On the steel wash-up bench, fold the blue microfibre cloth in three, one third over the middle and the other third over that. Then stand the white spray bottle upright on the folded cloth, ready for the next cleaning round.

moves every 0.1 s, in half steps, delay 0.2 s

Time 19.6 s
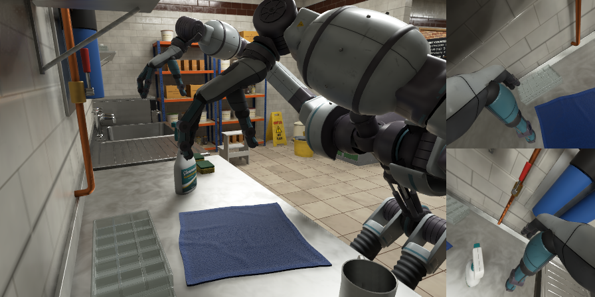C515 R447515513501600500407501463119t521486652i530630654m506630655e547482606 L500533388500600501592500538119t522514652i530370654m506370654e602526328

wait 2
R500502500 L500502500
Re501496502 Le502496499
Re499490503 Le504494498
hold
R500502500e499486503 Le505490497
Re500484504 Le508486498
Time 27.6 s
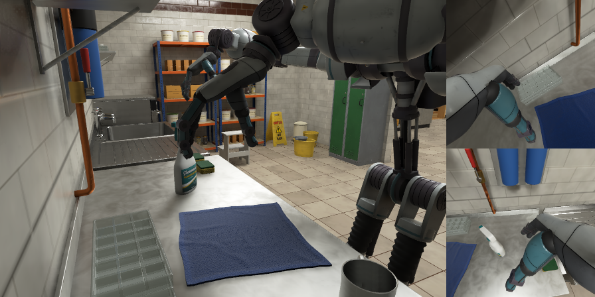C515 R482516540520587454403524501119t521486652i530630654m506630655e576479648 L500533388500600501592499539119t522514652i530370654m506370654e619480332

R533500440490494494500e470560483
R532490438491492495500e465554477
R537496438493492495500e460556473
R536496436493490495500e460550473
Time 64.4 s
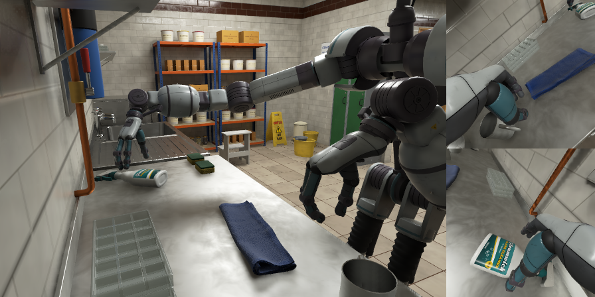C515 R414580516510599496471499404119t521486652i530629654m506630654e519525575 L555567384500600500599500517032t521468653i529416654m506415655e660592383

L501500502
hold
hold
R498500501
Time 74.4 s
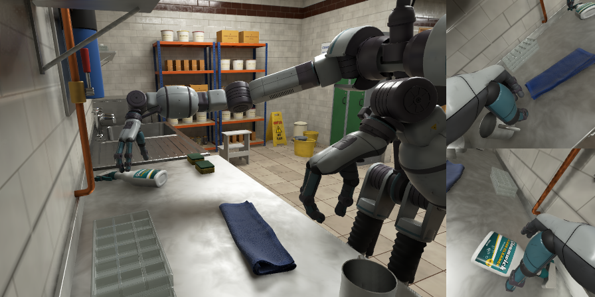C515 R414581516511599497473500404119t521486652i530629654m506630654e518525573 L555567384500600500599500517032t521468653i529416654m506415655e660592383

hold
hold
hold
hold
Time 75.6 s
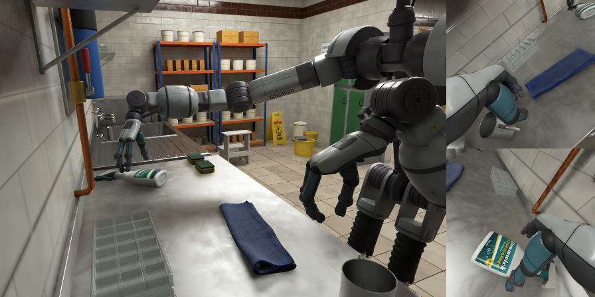C515 R414581516511599497473500404119t521486652i530629654m506630654e518525573 L555567384500600500599500517032t521468653i529416654m506415655e660592383

hold
hold
hold
hold
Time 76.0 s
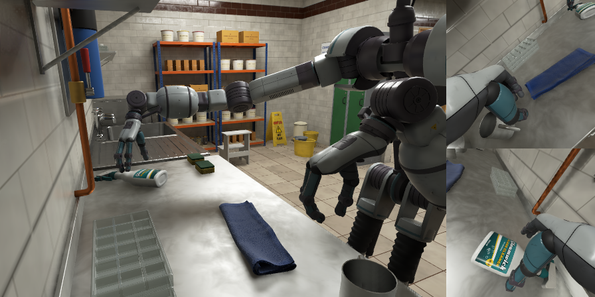C515 R414581516511599497473500404119t521486652i530629654m506630654e519525573 L555567384500600500599500517032t521468653i529416654m506415655e660592383

hold
hold
hold
hold
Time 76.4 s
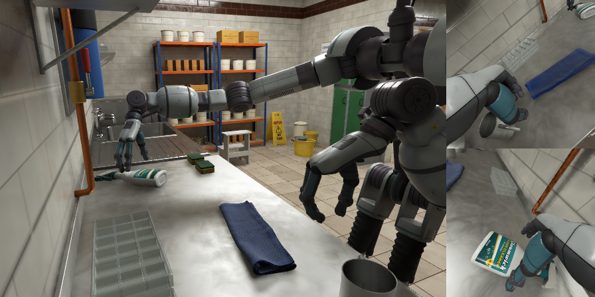C515 R414581516511599497473500404119t521486652i530629654m506630654e518525573 L555567384500600500599500517032t521468653i529416654m506415655e660592383

hold
hold
hold
hold
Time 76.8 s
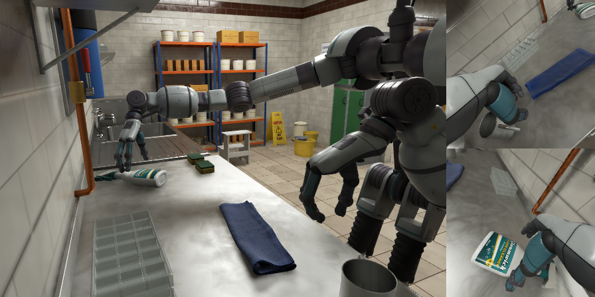C515 R414581516511599497473500404119t521486652i530629654m506630654e518525573 L555567384500600500599500517032t521468653i529416654m506415655e660592383

hold
hold
hold
hold
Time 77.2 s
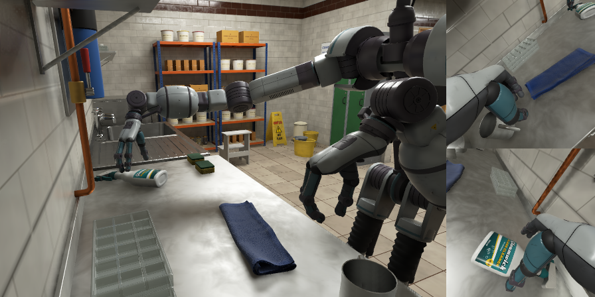C515 R414581516511599497473500404119t521486652i530629654m506630654e518525573 L555567384500600500599500517032t521468653i529416654m506415655e660592383

hold
hold
hold
hold
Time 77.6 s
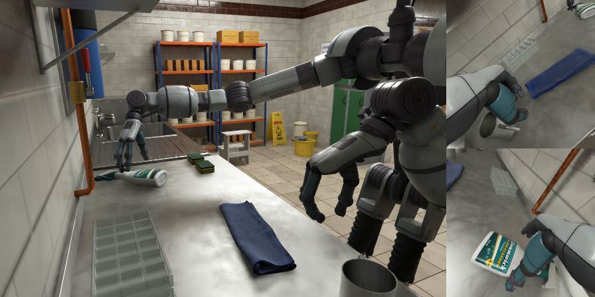C515 R414581516511599497473500404119t521486652i530629654m506630654e518525573 L555567384500600500599500517032t521468653i529416654m506415655e660592383

hold
hold
hold
hold
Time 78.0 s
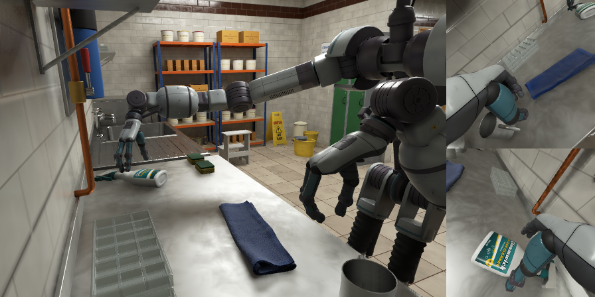C515 R414581516511599497473500404119t521486652i530629654m506630654e518525573 L555567384500600500599500517032t521468653i529416654m506415655e660592383

hold
hold
hold
hold
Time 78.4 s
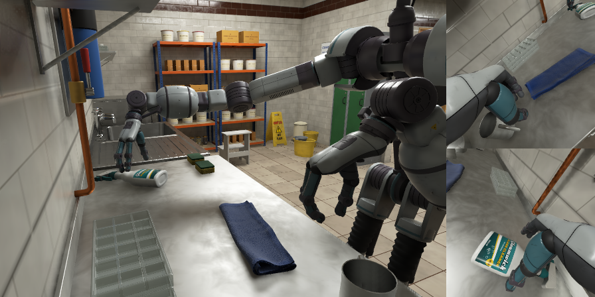C515 R414581516511599497473500404119t521486652i530629654m506630654e518525573 L555567384500600500599500517032t521468653i529416654m506415655e660592383

hold
hold
hold
hold
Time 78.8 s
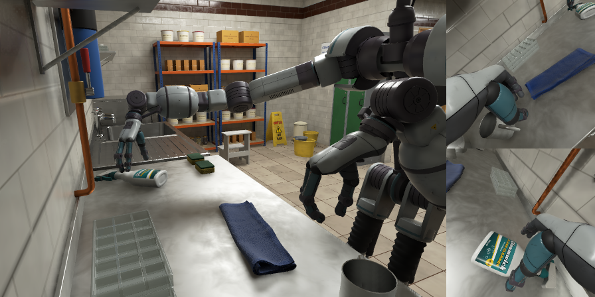C515 R414581516511599497473500404119t521486652i530629654m506630654e518525573 L555567384500600500599500517032t521468653i529416654m506415655e660592383

hold
hold
hold
hold
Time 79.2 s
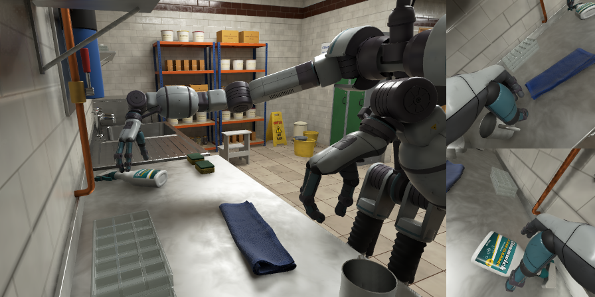C515 R414581516511599497473500404119t521486652i530629654m506630654e518525573 L555567384500600500599500517032t521468653i529416654m506415655e660592383

hold
hold
hold
hold
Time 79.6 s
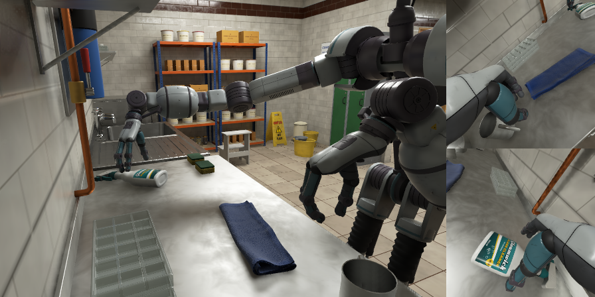C515 R414581516511599497473500404119t521486652i530629654m506630654e518525573 L555567384500600500599500517032t521468653i529416654m506415655e660592383

hold
R502518499
R503534496
R505550496500498500500
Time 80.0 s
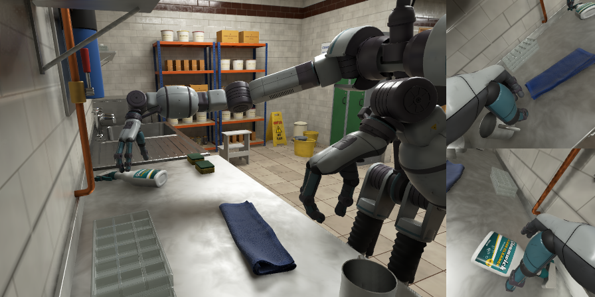C515 R414581516511599497473500404119t521486652i530629654m506630654e518525573 L555567384500600500599500517032t521468653i529416654m506415655e660592383

R502548495e503512492
R503546496e504510494
R504540498
R504534500
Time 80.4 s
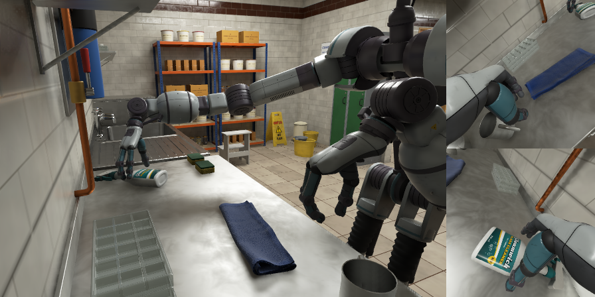C515 R415590515511599497474500403119t521486652i530629654m506630654e519528572 L555567384500600500599500517032t521468653i529416654m506415655e660592383

R503528501
hold
R500504500
hold
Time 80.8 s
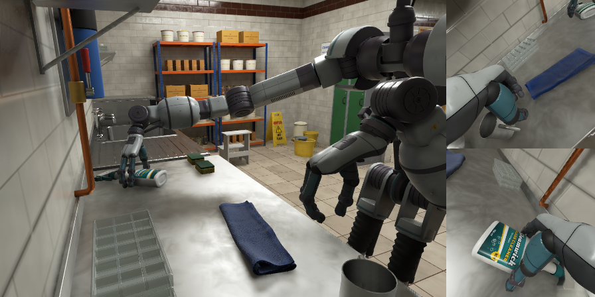C515 R416597515511599497474500403119t521486652i530629654m506630654e519530570 L555567384500600500599500517032t521468653i529416654m506415655e660592383

hold
hold
hold
hold
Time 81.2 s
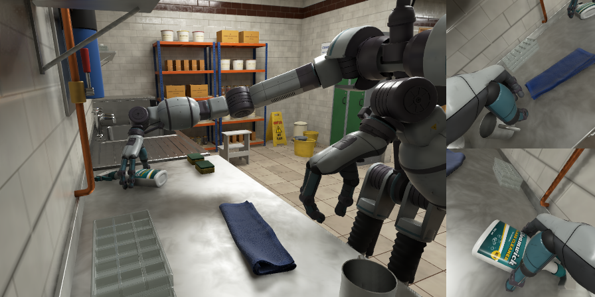C515 R416598515510599497474500403119t521486652i530629654m506630654e520530570 L555567384500600500599500517032t521468653i529416654m506415655e660592383

hold
hold
hold
hold
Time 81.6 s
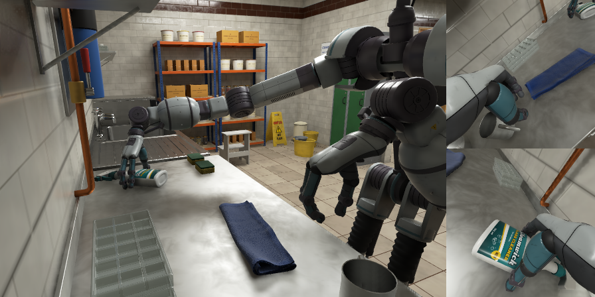C515 R416598515510599497474500403119t521486652i530629654m506630654e520530570 L555567384500600500599500517032t521468653i529416654m506415655e660592383

hold
hold
hold
hold
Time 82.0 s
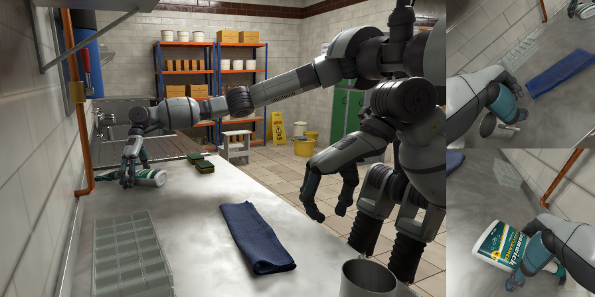C515 R416598515510599497474500403119t521486652i530629654m506630654e520530570 L555567384500600500599500517032t521468653i529416654m506415655e660592383

hold
hold
hold
hold
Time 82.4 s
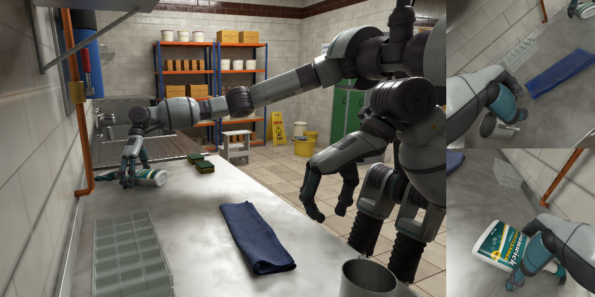C515 R416597515510599497474500403119t521486652i530629654m506630654e520530570 L555567384500600500599500517032t521468653i529416654m506415655e660592383

Rt500507501i500495501m500497500
Rt500510501i500493501m500495500
Rt500509501i500493501m500495500
Rt500507500i500495500m500495500
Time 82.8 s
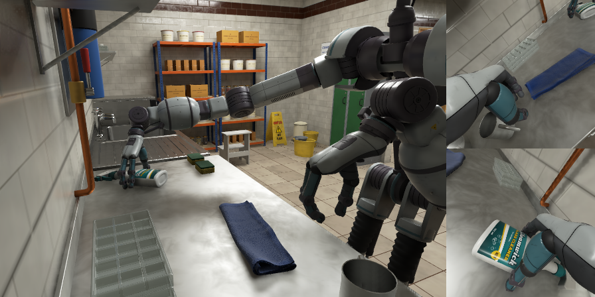C515 R416597515510599497474500403119t521488652i530628654m506630654e520530570 L555567384500600500599500517032t521468653i529416654m506415655e660592383

Rt500501500i500496500m500495500
Ri500496500m500495500
Ri500496500m500495500
Ri500496500m500495500
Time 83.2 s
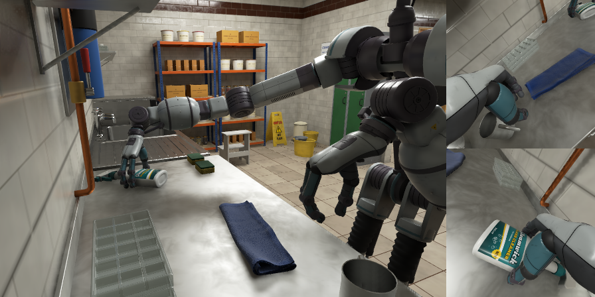C515 R416597515510599497474500403104t522497653i530619655m506623654e520530570 L555567384500600500599500517032t521468653i529416654m506415655e660592383

Ri500496500m500495500
Ri500502500m500495500
Rm500495500
Rm500495500
